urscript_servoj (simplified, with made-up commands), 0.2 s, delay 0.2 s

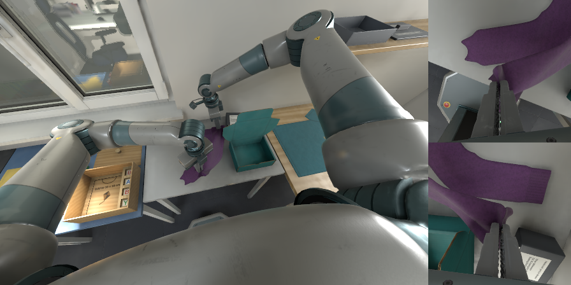R joints 98 22 -126 94 -88 67 -14, 612 -174 145, -1 -19 -98, 99 -11 1, 4. L joints 69 13 -93 122 68 -94 137, 393 -23 146, 0 1 -100, 47 -88 -1, 4. Torso joints 794. Base. Head -15 56. Camera 125 -20 747, 54 -15 -83, -26 -97 0
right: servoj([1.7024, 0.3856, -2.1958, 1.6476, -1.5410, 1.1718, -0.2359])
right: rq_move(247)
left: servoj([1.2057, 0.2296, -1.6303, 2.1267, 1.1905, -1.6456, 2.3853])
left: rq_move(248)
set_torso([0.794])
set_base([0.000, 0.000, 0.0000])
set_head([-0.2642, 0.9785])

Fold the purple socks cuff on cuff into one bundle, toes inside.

right: servoj([1.6060, 0.3827, -2.1631, 1.6005, -1.6645, 1.1672, -0.2008])
right: rq_move(246)
left: servoj([1.1636, 0.2436, -1.6763, 2.0519, 1.1240, -1.5775, 2.3129])
left: rq_move(247)
set_base([0.000, 0.000, -0.0003])
